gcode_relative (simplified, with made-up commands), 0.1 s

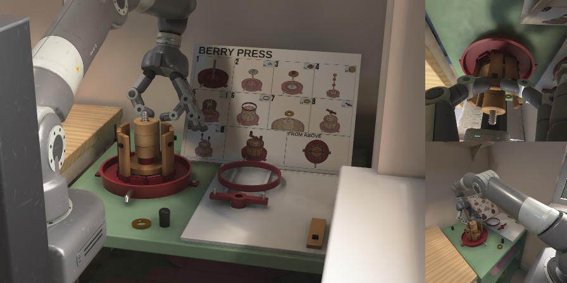R 705 -3 125, -38 6 -93, -2 -100 -5, 14, tips 0 -20 158, 30 108 170, 0 17 160, -30 104 172. Base. Camera -818 -510 683, 91 22 -36, 24 -97 1

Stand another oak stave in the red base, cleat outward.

G91 G1 X-9.0 Y-14.3 Z9.2 A0.0 B0.0 C0.0 S17.4
M100 (index) 0.0 1.9 -1.3
M100 (ring) 0.0 4.1 -3.3
